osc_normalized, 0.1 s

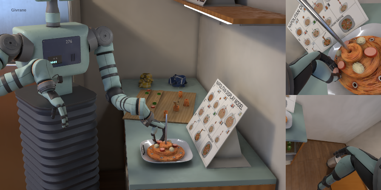R 420 -204 250, 0 0 -100, 100 0 0, 81, tips 13 -10 103, 18 89 104, 3 90 105. L 462 252 43, 1 -1 -100, -22 -97 1, 17, tips 13 -23 105, 18 -52 106, 4 -53 105. Base. Camera 1537 -735 752, -73 61 -32, 64 77 0

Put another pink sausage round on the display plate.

[0.000, 0.000, 0.000, 0.000, 0.000, 0.000, -1.00, 0.000, 0.000, 0.000, 0.000, 0.000, 0.000, 0.000, 0.000, 0.000, 0.000, 0.000, -0.019, 0.000, 0.000, 0.000, 0.95, -0.004, 0.008, 0.001, -0.003, -0.001, 0.006, 0.000, 0.000, 0.000, 0.000, 0.000, 0.000]
